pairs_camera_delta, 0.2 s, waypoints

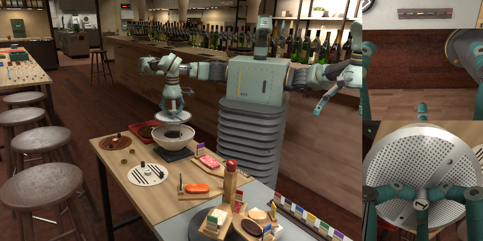R -39 -24 1219, 0 93 37, -80 23 -56, 18, tips 0 -19 132, 14 7 132, -14 8 132. L 481 -11 756, 0 93 37, -89 -17 42, 142, tips 0 82 147, 71 -41 147, -71 -41 147. Base. Camera 1411, 0 -93 -37

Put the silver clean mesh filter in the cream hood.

R: position x=-1 y=+6 z=+2 rotation rx=-0.1 ry=+0.0 rz=+0.0 grip=-14 thumb thumb_x=+0 thumb_y=+8 thumb_z=-5 index index_x=-10 index_y=-6 index_z=-7 middle middle_x=+12 middle_y=-8 middle_z=-8 | L: position x=+0 y=+0 z=+0 rotation rx=+0.0 ry=+0.0 rz=+0.0 | base forward=+0 left=+0 turn_left=+0.0
